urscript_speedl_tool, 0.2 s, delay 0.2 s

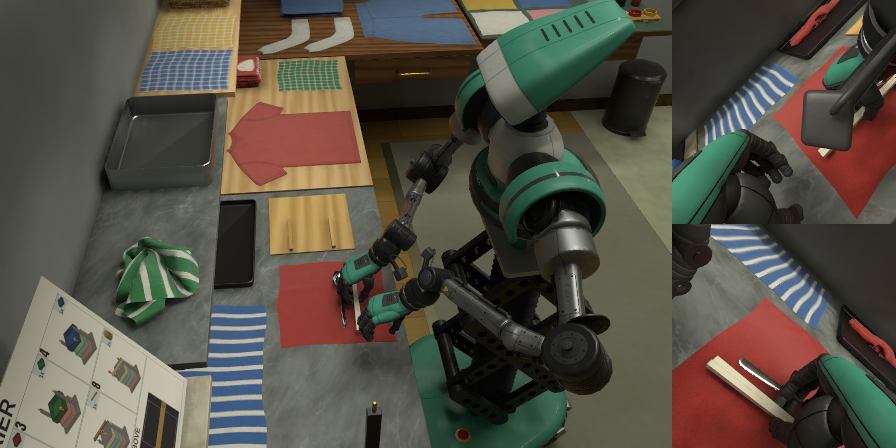R 47 1186 1051, 0 100 1, -99 0 -14, 8, tips 15 36 124, 21 59 125, 4 59 125, -13 57 122, -27 57 109. L 101 1117 900, -1 100 1, 99 1 -14, 31, tips 15 -24 125, 21 -69 126, 4 -70 125, -12 -70 122, -28 -72 109. Base. Camera 1210, 0 66 75, 100 0 0

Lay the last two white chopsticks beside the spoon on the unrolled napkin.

speedl(in_tool([-0.002, -0.004, 0.016, 0.00, 0.00, 0.00]), a=5) # right
rq_move(255) # right
set_thumb([0.000, 0.000, 0.000]) # right
set_index([0.000, 0.000, 0.000]) # right
set_middle([0.000, 0.000, 0.000]) # right
set_ring([0.000, 0.000, 0.000]) # right
set_little([0.000, 0.000, 0.000]) # right
speedl(in_tool([0.000, 0.000, 0.000, 0.00, 0.00, 0.00]), a=5) # left
rq_move(174) # left
set_thumb([0.000, 0.000, 0.000]) # left
set_index([0.000, 0.000, 0.000]) # left
set_middle([0.000, 0.000, 0.000]) # left
set_ring([0.000, 0.000, 0.000]) # left
set_little([0.000, 0.000, 0.000]) # left
set_base([0.000, 0.000, 0.00])
